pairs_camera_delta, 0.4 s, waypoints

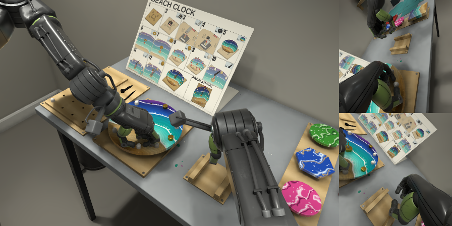R 112 101 627, -6 73 68, 30 -64 71, 7, tips 17 31 106, 18 63 108, 6 43 74, -10 41 66, -22 39 60. L -82 91 681, -6 73 68, -99 2 -11, 8, tips 18 -30 106, 18 -63 108, 7 -44 68, -10 -41 60, -22 -40 54. Base. Camera 571, 6 -73 -68

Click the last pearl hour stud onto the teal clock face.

R: position x=+0 y=+0 z=+0 thumb thumb_x=+0 thumb_y=+0 thumb_z=+0 index index_x=+0 index_y=+0 index_z=+0 middle middle_x=+0 middle_y=+0 middle_z=+0 ring ring_x=+0 ring_y=+0 ring_z=-1 little little_x=+0 little_y=+0 little_z=+0 | L: position x=-33 y=-32 z=+2 rotation rx=+0.0 ry=+1.0 rz=+1.0 grip=+1 thumb thumb_x=+0 thumb_y=+0 thumb_z=+0 index index_x=+0 index_y=+0 index_z=+0 middle middle_x=+0 middle_y=+0 middle_z=+5 ring ring_x=+0 ring_y=+1 ring_z=+4 little little_x=+0 little_y=+1 little_z=+4 | base forward=+0 left=+0 turn_left=+0.0
